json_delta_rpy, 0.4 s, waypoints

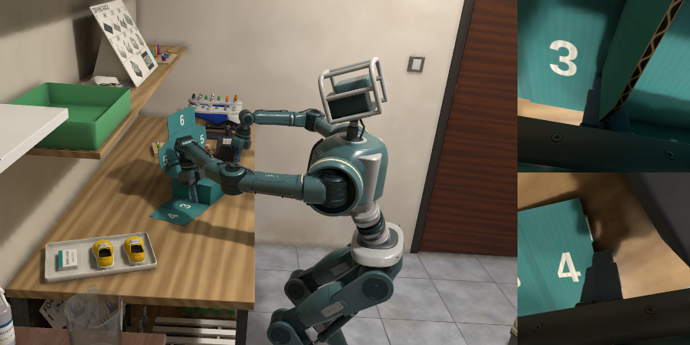R 535 -341 821, 15 9 -98, -10 -99 -11, 0. L 554 67 818, -22 2 -97, -10 -100 0, 2. Base. Camera -78 1632 1630, 23 -90 -38, -96 -28 7

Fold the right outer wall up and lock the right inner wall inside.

{"right": {"position": {"x": 4.1, "y": 22.0, "z": 30.0}, "rotation": {"roll": 16.3, "pitch": -1.2, "yaw": 0.0}}, "left": {"position": {"x": -1.3, "y": -2.4, "z": -6.1}, "rotation": {"roll": 0.0, "pitch": 1.8, "yaw": 0.5}, "grip": 0.00}, "base": {"forward": 0.1, "left": -0.5, "turn_left": 0.0}}
